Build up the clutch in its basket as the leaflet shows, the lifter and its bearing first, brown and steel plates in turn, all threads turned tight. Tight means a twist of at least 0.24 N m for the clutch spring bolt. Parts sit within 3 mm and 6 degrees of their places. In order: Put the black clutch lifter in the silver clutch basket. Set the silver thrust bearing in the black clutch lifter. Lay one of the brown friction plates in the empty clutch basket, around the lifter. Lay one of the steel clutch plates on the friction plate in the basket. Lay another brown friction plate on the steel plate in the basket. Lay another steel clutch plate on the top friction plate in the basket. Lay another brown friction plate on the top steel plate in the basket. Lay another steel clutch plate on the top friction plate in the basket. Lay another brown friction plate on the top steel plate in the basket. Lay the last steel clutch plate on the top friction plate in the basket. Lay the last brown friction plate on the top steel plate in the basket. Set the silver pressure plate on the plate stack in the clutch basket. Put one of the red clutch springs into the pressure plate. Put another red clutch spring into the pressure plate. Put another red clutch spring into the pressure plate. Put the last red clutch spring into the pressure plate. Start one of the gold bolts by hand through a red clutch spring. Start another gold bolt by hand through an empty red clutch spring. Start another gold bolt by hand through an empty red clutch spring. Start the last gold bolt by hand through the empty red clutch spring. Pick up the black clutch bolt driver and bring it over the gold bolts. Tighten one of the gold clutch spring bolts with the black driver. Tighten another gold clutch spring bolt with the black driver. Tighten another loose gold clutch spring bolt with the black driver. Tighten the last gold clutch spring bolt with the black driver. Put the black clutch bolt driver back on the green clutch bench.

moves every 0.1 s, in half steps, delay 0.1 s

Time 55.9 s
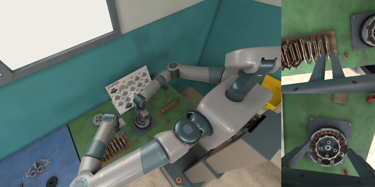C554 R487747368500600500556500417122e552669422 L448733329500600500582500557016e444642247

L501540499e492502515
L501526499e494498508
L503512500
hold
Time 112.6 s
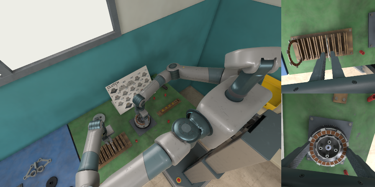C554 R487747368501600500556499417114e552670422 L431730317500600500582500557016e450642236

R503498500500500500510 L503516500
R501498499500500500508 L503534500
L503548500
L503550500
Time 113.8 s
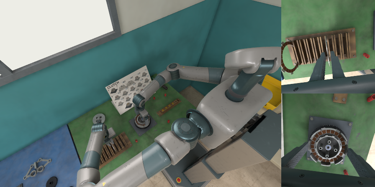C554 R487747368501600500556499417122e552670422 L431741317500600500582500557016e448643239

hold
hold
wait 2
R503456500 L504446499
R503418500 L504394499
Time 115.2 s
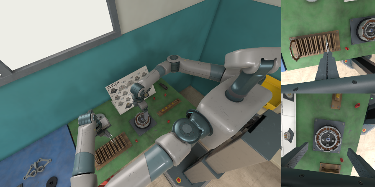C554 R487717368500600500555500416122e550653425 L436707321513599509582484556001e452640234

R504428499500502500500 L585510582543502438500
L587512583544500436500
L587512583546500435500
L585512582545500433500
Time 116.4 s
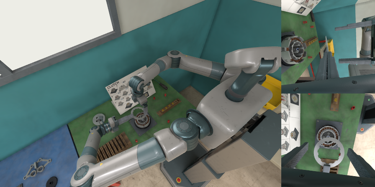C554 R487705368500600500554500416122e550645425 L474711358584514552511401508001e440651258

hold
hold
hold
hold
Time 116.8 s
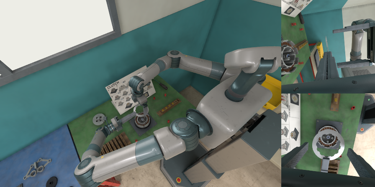C554 R487704368500600500554500416122e550645425 L478711362584500554500400500001e439656263

R503518500499502501500
R504536499
R506544497
R504536499
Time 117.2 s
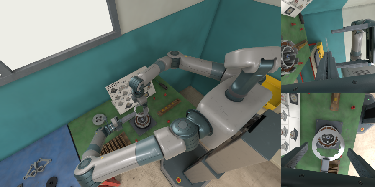C554 R487707368500600500553499415122e550647426 L478711362584500554500400500001e439656263

R504520499499500501500
hold
hold
hold
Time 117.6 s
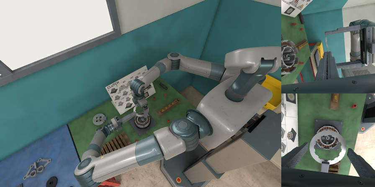C554 R487712368500600499553499415122e550650426 L478711362584500554500400500001e439656263

R503498500500500500460
R503498500500500500460
R503498500500500500460
R503498500500500500490
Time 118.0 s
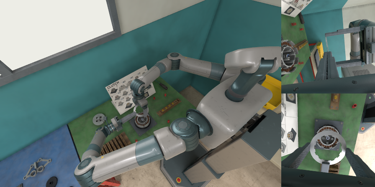C554 R487712368500600499553499415109e550650426 L478711362584500554500400500001e439656263

R503498500500500500490
R503498500500500500490
hold
hold
hold
R504498499
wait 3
L503498500501500501515
hold
hold
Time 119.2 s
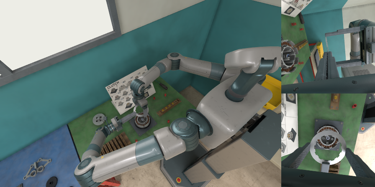C554 R487712368500600499553499415109e550650426 L478711362584500554500400500014e439656263

L503498500500500500500
L499498496
L477496481
L449498463499500501500
L427498445496500507500
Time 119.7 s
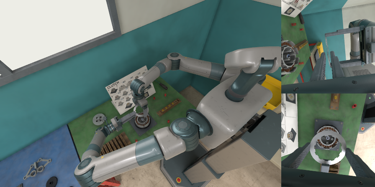C554 R487712368500600499553499415109e550650426 L477711361584500554500400500015e439656263

R503502500 L416502436491500514500
R503530500501506501500 L410504425481500529500
R503560500500514500500 L408508416470500544500
R503586500500520500500 L404508409461500555500
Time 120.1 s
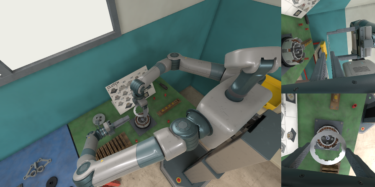C554 R487713368500600499553499415109e550651426 L464712352584508554506400504015e440653258

R501596499500522500500 L403510405457498562500
R503600500503522500500 L400510402456498564500
R501600499503522500500 L396510400455498567500
R503594500501518499500 L393508398455498567500
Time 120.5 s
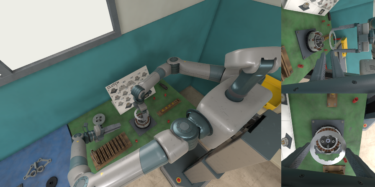C554 R487727368500600499543499410109e551660425 L448713338575544548537410525015e445645246

R501584499500516500500e503544486 L392508396455498567500
R503570500e503536489 L392506396455498567500
R503554500 L390504395454498565500
R503536500 L389500396454498565500
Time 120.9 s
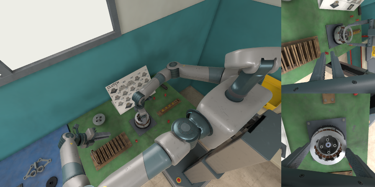C554 R487742368501600500534500406109e552668423 L430715322552578535565437543015e450641237

R503524500 L390500395454498565500
Re500508494 L394504399456498564500e513502482
L404518406460500557500
L429554433470500544500
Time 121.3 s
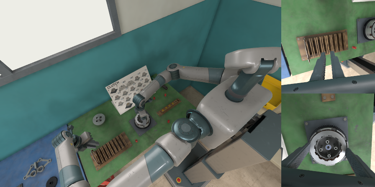C554 R487747368501600500534500406109e552671422 L412716306520597514580475555015e453640232

L456586456481502529500
L479580478
hold
L500518497
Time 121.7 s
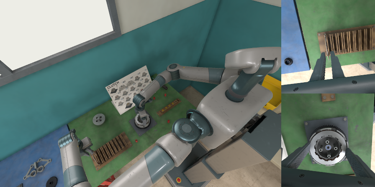C554 R487747368501600500534500406109e553671422 L402726297501600501582499557015e454641231

hold
hold
hold
hold
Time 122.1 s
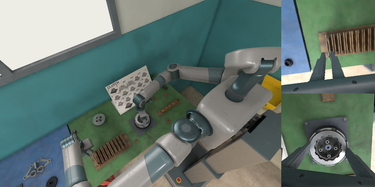C554 R487747368501600500534500406109e553671422 L402729297500600500582500557015e454641231

R501496499
hold
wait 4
R504498499500502500513 L503514500
L503530500
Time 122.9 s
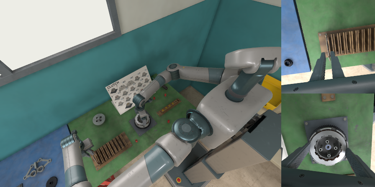C554 R487747368501600500534500406109e552671422 L402729297500600500582500557015e454641231

L503546500
R503498500 L503550500
L503538500
L503526500
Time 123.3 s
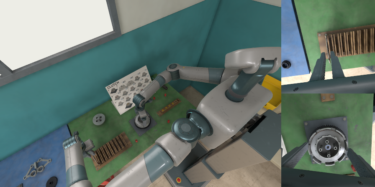C554 R487747368501600500533500406122e552671422 L402735297500600500582500557015e453641233

hold
hold
hold
hold
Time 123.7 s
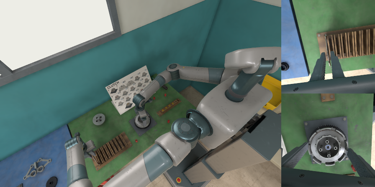C554 R487747368501600500533500406122e552671422 L402739297500600500582500557015e452642234

L503498500500498500484
hold
hold
hold
hold
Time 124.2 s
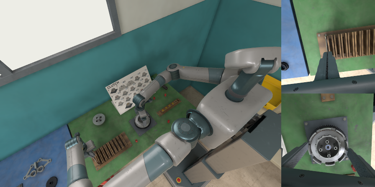C554 R487747368501600500533500406122e552671422 L402739297500600500582500557002e452642234

hold
R503458500500496500500 L504444499
R503418500500494500500 L504392499
R503390500501490501500 L504346499
R506388500501486501500 L507336502
R504394499500484500500 L518350510503502494500e502498496
